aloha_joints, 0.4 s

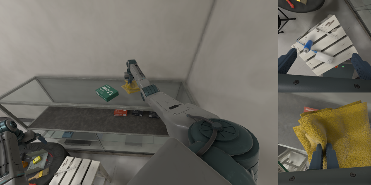R joints 63 25 35 16 -91 7, 790 -535 1082, 18 2 -98, -45 -89 -11, 7. L joints 44 0 63 0 -107 0, 724 239 991, 0 0 -100, 0 -100 0, 110. Torso joints 894. Camera 121 -59 1617, 58 -52 -62, -67 -75 0
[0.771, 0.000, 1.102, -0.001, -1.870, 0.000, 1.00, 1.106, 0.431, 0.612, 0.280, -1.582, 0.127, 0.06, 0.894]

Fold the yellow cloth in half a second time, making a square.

[0.771, 0.000, 1.102, -0.001, -1.870, 0.000, 1.00, 1.104, 0.431, 0.616, 0.280, -1.583, 0.128, 0.20, 0.894]
